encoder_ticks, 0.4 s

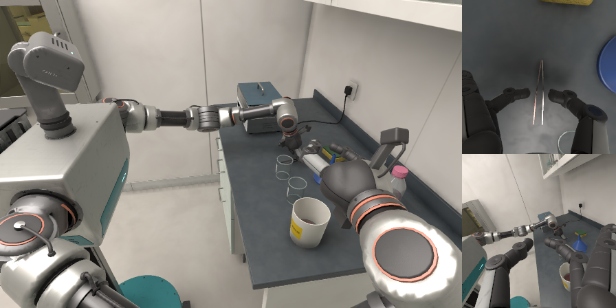R joints 71 32 -20 67 -57 88 -127, 616 -215 444, 4 100 -7, 98 -5 -20, 17, tips 0 -19 145, 23 100 132, 0 17 146, -23 100 132. L joints 68 26 -43 54 -142 89 -62, 783 327 24, 33 15 -93, 28 -96 -6, 26, tips 0 23 129, 23 -102 129, 0 -21 131, -23 -102 129. Torso joints 674. Base. Camera 422 -562 689, 6 81 -58, 100 -8 -1
2853,2416,1822,2809,1397,3047,600,17,0,-19,145,23,100,132,0,17,146,-23,100,132,2826,2348,1561,2660,437,3057,1337,26,0,23,129,23,-102,129,0,-21,131,-23,-102,129,674,0,0,2048

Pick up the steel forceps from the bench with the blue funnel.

2853,2416,1822,2809,1397,3047,600,18,0,-19,145,23,103,128,0,17,146,-23,103,128,2816,2351,1559,2666,436,3052,1348,26,0,23,129,23,-102,129,0,-21,131,-23,-102,129,674,0,0,2048
